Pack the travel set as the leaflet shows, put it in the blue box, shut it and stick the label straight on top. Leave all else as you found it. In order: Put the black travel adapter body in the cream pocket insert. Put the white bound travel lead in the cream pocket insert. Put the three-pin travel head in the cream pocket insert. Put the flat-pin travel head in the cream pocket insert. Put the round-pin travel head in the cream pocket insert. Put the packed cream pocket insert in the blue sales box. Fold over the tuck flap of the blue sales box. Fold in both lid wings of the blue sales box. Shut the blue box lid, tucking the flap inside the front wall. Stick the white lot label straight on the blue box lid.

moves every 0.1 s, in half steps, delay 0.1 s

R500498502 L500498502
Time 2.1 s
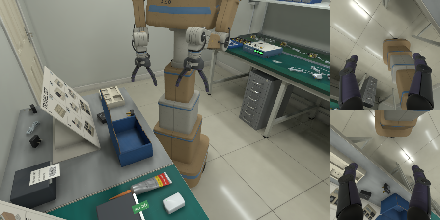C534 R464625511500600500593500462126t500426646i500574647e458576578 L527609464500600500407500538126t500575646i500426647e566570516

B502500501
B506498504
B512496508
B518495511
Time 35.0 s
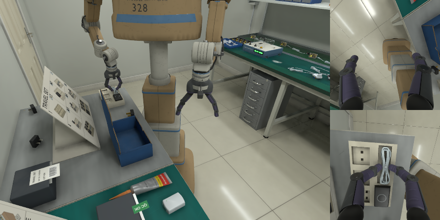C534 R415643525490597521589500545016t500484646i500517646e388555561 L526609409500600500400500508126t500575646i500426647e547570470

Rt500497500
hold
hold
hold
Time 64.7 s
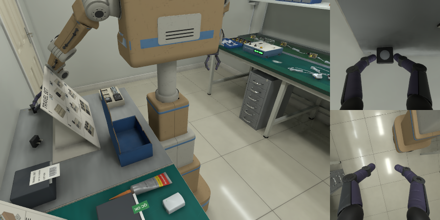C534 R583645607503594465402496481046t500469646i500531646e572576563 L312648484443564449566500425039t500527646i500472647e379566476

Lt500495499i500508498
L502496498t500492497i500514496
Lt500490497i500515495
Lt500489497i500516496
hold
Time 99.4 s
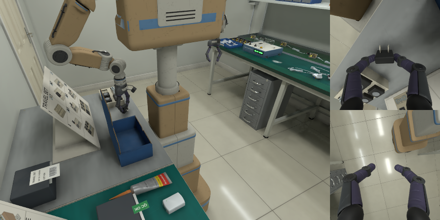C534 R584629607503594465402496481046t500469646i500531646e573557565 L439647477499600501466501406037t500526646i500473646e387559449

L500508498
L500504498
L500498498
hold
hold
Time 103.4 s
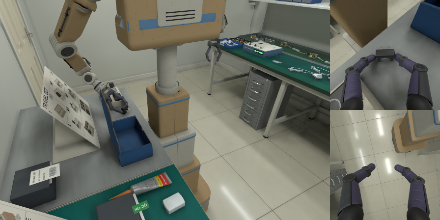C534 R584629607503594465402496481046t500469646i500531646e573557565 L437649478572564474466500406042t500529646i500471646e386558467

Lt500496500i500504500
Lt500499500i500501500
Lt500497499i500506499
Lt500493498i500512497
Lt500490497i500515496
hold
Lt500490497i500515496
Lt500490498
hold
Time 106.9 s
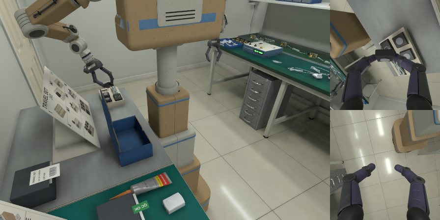C534 R583628607503594465402496481046t500469646i500531646e573557565 L412621503546589500413545521037t500527646i500473646e366534458

L460508555542542501500
L463516548542540501500
L466526542542540501500
L472532533542540501500
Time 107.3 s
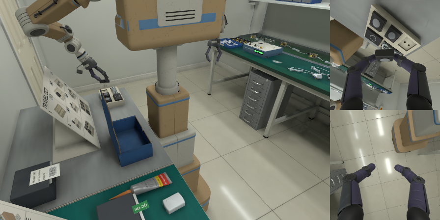C534 R583628607503594465402496481046t500469646i500531646e573557565 L403624515548587513426532559037t500527646i500473646e367535460

L477536527542538501500
L480536520540536500500
L485530514532530500500
L487524510526524501500
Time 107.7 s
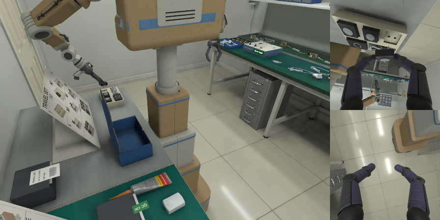C534 R583628607503594465402496481046t500469646i500531646e573557565 L399632522554581523446512583037t500527646i500473646e369539464

L492518505520516502500
L496512502512510501500
L500504498506506501500
hold
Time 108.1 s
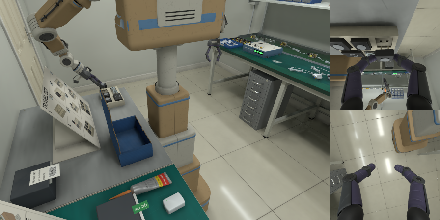C534 R583628607503594465402496481046t500469646i500531646e573557565 L397636523557578527456501590037t500527646i500473646e371541466

L502498498
hold
hold
L502500498
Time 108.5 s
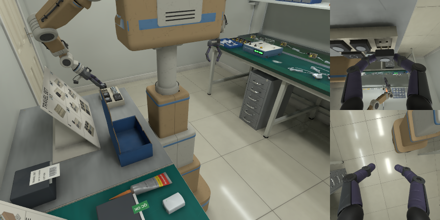C534 R583628607503594465402496481046t500469646i500531646e573557565 L397636523557578527457500590037t500527646i500473646e371541466

L502502498
L504504496498500500500
L504506496
L502508498498500502500
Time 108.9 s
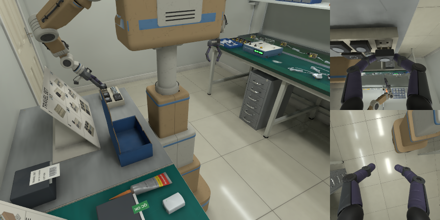C534 R583628607503594465402496481046t500469646i500531646e573557565 L398637523557578526457501590037t500527646i500473646e371542467

L502508498498500502500
L502508496
L502508496
L502508498
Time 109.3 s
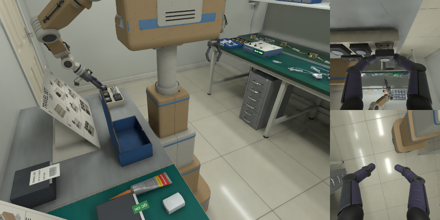C534 R583628607503594465402496481046t500469646i500531646e573557565 L398640523556579526457501590037t500527646i500473646e372543468

L502508498
L502508498
L502508498
L500508498
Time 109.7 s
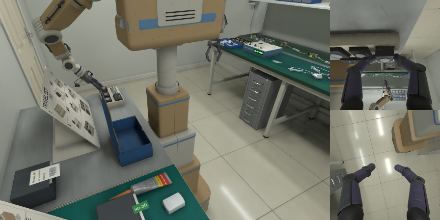C534 R583628607503594465402496481046t500469646i500531646e573557565 L398642523556579526457501590037t500527646i500473646e373544470

L500506498
L500504498
L502504498
hold
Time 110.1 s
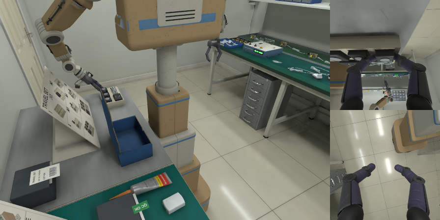C534 R584628607503594465402496481046t500469646i500531646e573557565 L398643523556579526457501590037t500526646i500473646e374545471

L502496498
hold
hold
hold
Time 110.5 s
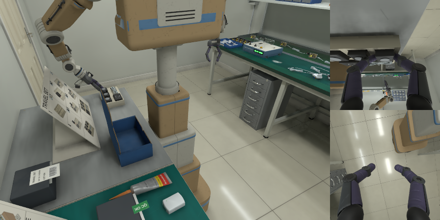C534 R584628607503594465402496481046t500469646i500531646e573557565 L398643523556579526457501590037t500527646i500473646e374545471

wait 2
Lt500494498i500509498
Lt500499500i500502500
Lt500502500i500498500
Lt500504500i500496500
Lt500503500
Li500498500
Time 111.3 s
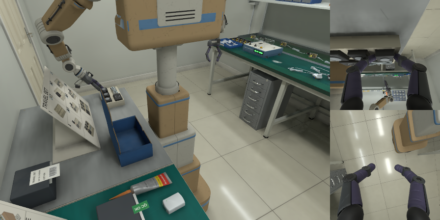C534 R583629607503594465402496481046t500469646i500531646e573557565 L398643523556579526457501590042t500530646i500471646e374545471

Li500498500
hold
L502494498i500498500
L502484498
L502470498
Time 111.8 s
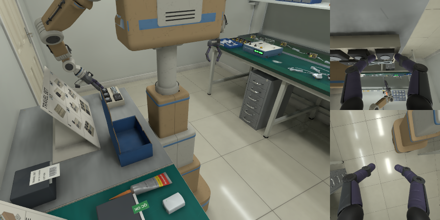C534 R583629607503594465402496481046t500469646i500531646e573557565 L398642523556579526457501590045t500531646i500469646e374544470

L500456498
L502452498t500501500
L502460496500500500500
L502472498
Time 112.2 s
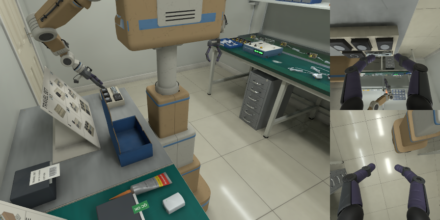C534 R583628607503594465402496481046t500469646i500531646e573557565 L398634523555579526456501590046t500531646i500469646e370539465

hold
hold
hold
L502498496498494500500t500510500i500490500
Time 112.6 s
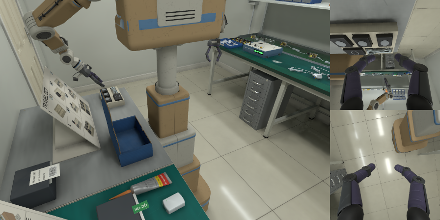C534 R583628607503594465402496481046t500469646i500531646e573557565 L398632523555579526456501590046t500532646i500469646e369539464

L505498493498488500500t500522500i500478500
L509500491496480500500t500533500i500468500
L513500489494470503500t500533500i500469501
L515500486494460503500t500521500i500476500
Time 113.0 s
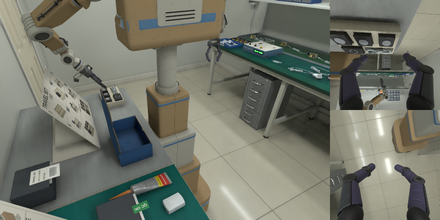C534 R583628607503594465402496481046t500469646i500531646e573557565 L399633522551581531444504583107t500563647i500440648e369539458

L519500486494454503500i500487499
L520500484492448503500t500503499
L520502484491444505500
L522502483491444505500
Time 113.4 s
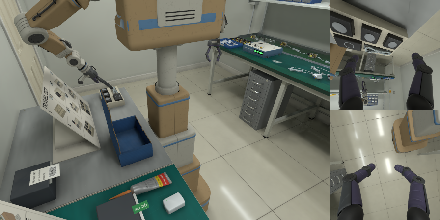C534 R583628607503594465402496481046t500469646i500531646e573557565 L403633519534584541417506556126t500573646i500427647e370539447

L525502485490444503500
L522502483490444503500
L522502483491442505500
L522504483491442505500
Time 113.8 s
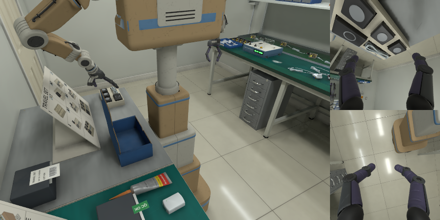C534 R583628607503594465402496481046t500469646i500531646e573557565 L407634516513588545402506517126t500574646i500427647e373542442

L523504485491444505500
L523502485491448505500
L521502486491450505500
L517502488492458503500
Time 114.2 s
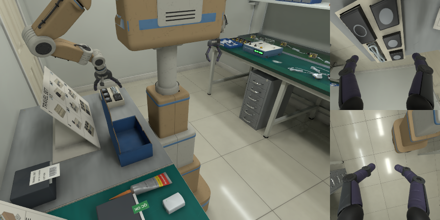C534 R584628607503594465402496481046t500469646i500531646e573557565 L411635513493592539403503476126t500574646i500427647e379550441

L513502490494466503500
L509502493496476502500
L506500495496484502500
L502498496
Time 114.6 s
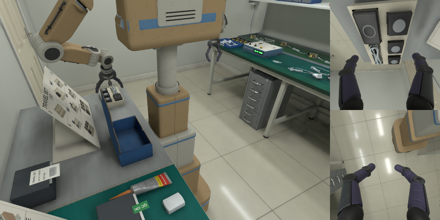C534 R584629607503594465402496481046t500469646i500531646e573557565 L413636512485593534409501458126t500574646i500427647e384554442

hold
hold
hold
L502506500
L502514502
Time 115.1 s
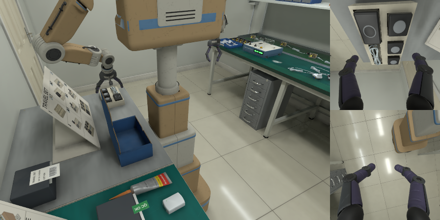C534 R584628607503594465402496481046t500469646i500531646e573557565 L413636512484593534409500458126t500574646i500427647e384555442

L502524504
L500532502502500502500
L500534502
L500530500
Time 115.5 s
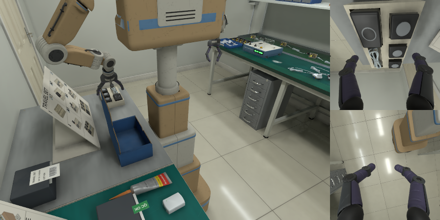C534 R584629607503594465402496481046t500469646i500531646e573557565 L413642513484593534410500457126t500574646i500427647e386557444

L500522498
L500514498
L500506496
hold
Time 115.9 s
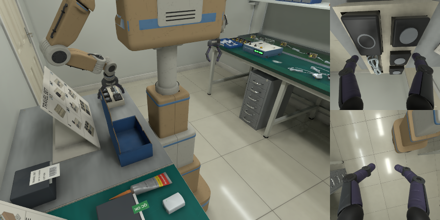C534 R584629607503594465402496481046t500469646i500531646e573557565 L413647513484593534409500457126t500574646i500427647e388559445

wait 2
Lt500494500i500505500
hold
Lt500494500i500505500
Lt500496500i500504500
Lt500499501i500505500
Lt500502501
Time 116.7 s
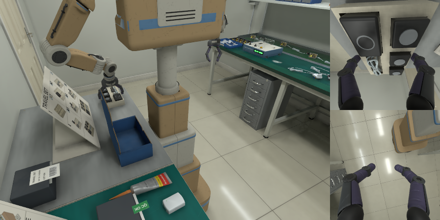C534 R584628607503594465402496481046t500469646i500531646e573557565 L413647513484593534409500458117t500567646i500434647e387559445

Li500504500
Li500504500
Li500504500
Lt500495501i500506501
Lt500485502i500520502
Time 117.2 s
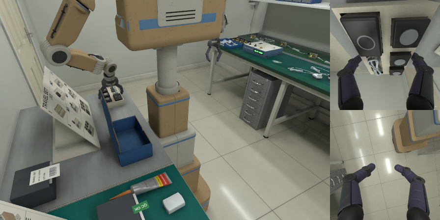C534 R584629607503594465402496481046t500469646i500531646e573557565 L413647513484593534409500458112t500568647i500439647e388559445

Lt500476503i500534501
Lt500475503i500538500
Lt500474502i500540499
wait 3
L500482498
L500464498
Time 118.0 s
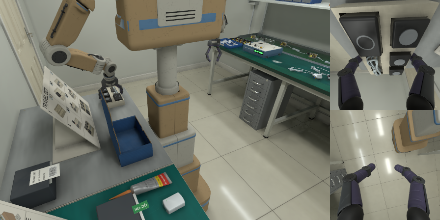C534 R584629607503594465402496481046t500469646i500531646e573557565 L413646513484593534409500458110t500566647i500439647e387558445

L500452498
L502450498e483484496
L502466498
hold
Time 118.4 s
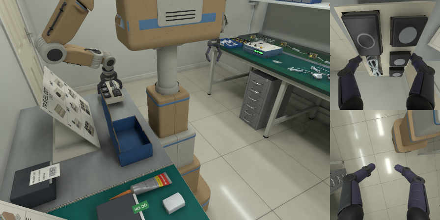C534 R584628607503594465402496481046t500469646i500531646e573557565 L413637513484592535409500458110t500566647i500439647e384555444

hold
hold
hold
hold
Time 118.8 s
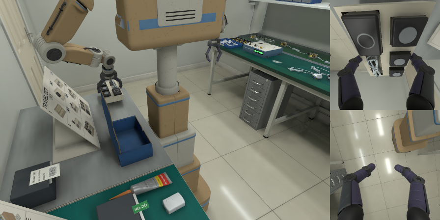C534 R584628607503594465402496481046t500469646i500531646e574557565 L413637513484592534409500458110t500566647i500439647e384555444

hold
L502498496
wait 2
Li500538499
hold
B499498503
B496494510
B493488521
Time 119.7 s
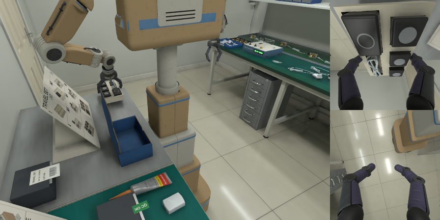C534 R583628608503594465402496481046t500469646i500531646e574557566 L413637512484592534410500457110t500566647i500439647e386555442

B489481533
B485474544
B482468553
B479463562
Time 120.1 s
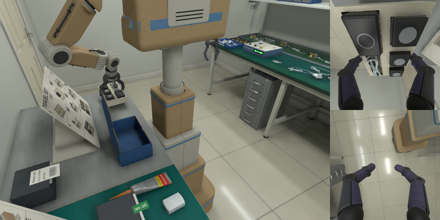C534 R580628615507594466405496470046t500469646i500531646e575557574 L421637502480593532415500447110t500566647i500439647e404555428

B478460567
L502498500 B477456573
B475452578
B474452579
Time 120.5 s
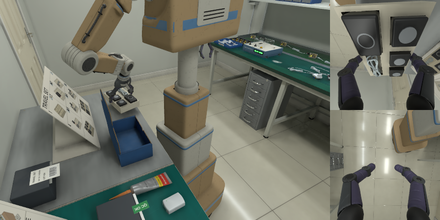C534 R571628629514594468413496451046t500469646i500531646e575557589 L439637486474592528428500431110t500566647i500439647e439555409

B474452579
B475453579
B476455575
B478458569
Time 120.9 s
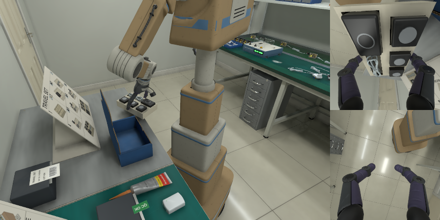C534 R559628643521594472427496432046t500469646i500531646e571557604 L464637473468592521446500416110t500566647i500439647e481555398

B480463561
B482468553
B485473545
B489481532
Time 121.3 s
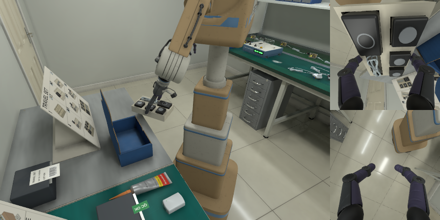C534 R547629651526594476440496420046t500469646i500531646e567557614 L484637467465592515461500408110t500566647i500439647e511555396

B493488521
B496494511
B499499507
B502502513
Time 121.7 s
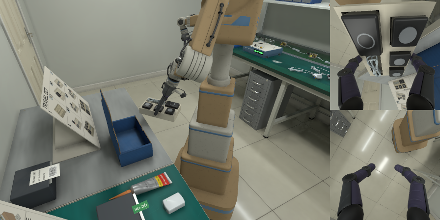C534 R543629653527594478444496417046t500469646i500531646e565557616 L490637465464592513467500406110t500566647i500439647e519555396

B503504524
B503506536
B504508546
B505510556
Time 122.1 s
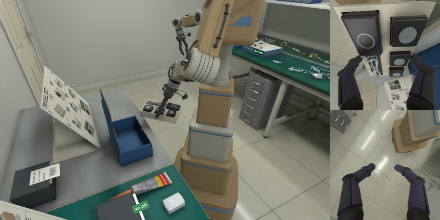C534 R529629649529594480452496413046t500469646i500531646e552557613 L492637457463592510475500403110t500566647i500439647e528555389

B506511565
B507512571
B507513575
B507514579
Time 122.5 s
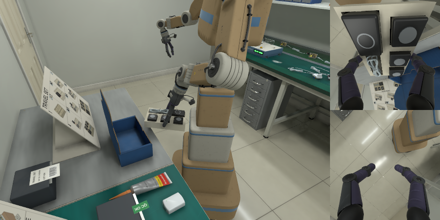C534 R498629634532594486469496405046t500469646i500531646e526557603 L499637439462592502494500400110t500566647i500439647e549555379

B507514581
B506513578
B506513576
B506512572
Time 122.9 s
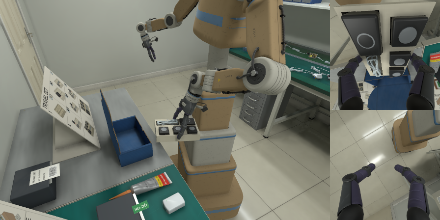C534 R465629608535594494493496400046t500469646i500531646e500557585 L512637419463592493518500402110t500566647i500439647e575555373

B506511565
B505510558
B504508549
B503506539
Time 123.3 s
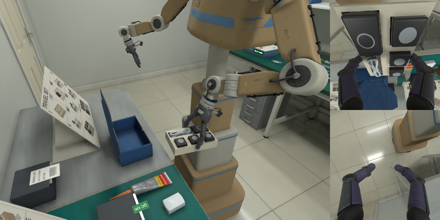C534 R444628583535594501512496401046t500469646i500531646e484557569 L526637406464592487536500407110t500566647i500439647e595555373

B503504527
B502503516
hold
hold
